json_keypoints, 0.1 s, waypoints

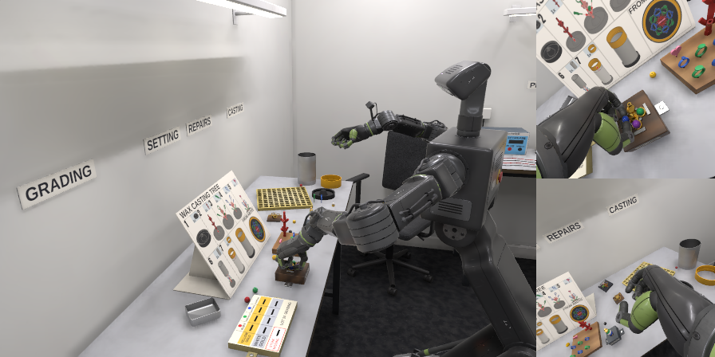R 509 -96 320, 28 77 -57, 94 -35 -1, 8, tips 18 30 106, 18 64 107, 6 43 74, -10 40 66, -21 39 59. L 409 379 32, 2 -5 -100, -93 -37 0, 3, tips 17 -33 107, 18 -58 108, 6 -44 68, -10 -41 60, -22 -40 55. Base. Camera -196 1240 697, 59 -74 -32, -79 -61 -3
{"right": {"points": [474.8, -188.3, 388.6, 495.4, -91.2, 319.8, 521.8, -101.0, 319.6], "thumb": [17.8, 30.3, 106.3], "index": [17.9, 63.7, 107.5], "middle": [5.9, 43.1, 73.7], "ring": [-9.8, 40.4, 66.1], "little": [-21.3, 39.4, 59.3]}, "left": {"points": [406.6, 384.9, 151.4, 398.0, 374.9, 31.6, 419.5, 383.3, 31.6], "thumb": [17.3, -33.1, 106.7], "index": [18.4, -57.9, 107.6], "middle": [6.4, -44.2, 67.7], "ring": [-9.8, -41.3, 59.9], "little": [-21.6, -40.3, 54.5]}, "base": [0.0, 0.0, 0.000]}

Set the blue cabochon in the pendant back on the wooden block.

{"right": {"points": [475.3, -189.3, 388.8, 495.2, -92.2, 319.8, 521.7, -101.6, 319.8], "index": [17.8, 63.4, 107.4], "middle": [5.8, 43.3, 74.0], "ring": [-9.8, 40.5, 66.2], "little": [-21.1, 39.3, 59.3]}, "left": {"points": [406.3, 385.2, 150.9, 397.2, 374.3, 31.1, 420.2, 383.3, 31.1], "thumb": [16.3, -31.1, 107.7], "index": [18.4, -59.9, 107.6], "middle": [6.4, -44.3, 67.0], "ring": [-9.9, -41.3, 59.9], "little": [-20.9, -40.4, 53.7]}, "base": [0.1, -0.1, 0.000]}
